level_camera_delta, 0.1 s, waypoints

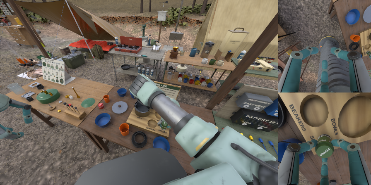R 202 680 373, 0 100 0, 94 0 35, 44, tips 0 -30 146, 26 14 146, -26 15 146. L -402 295 149, 0 100 0, 26 0 96, 40, tips 0 28 147, 24 -14 147, -24 -14 147. Base. Head -15 42. Camera 758, 0 67 74, 100 0 0

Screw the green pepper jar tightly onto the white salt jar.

R500500500500501500507t500496500i502501500m498501500 L501499501500501500499t500500500i500499501m500500500 B500500500
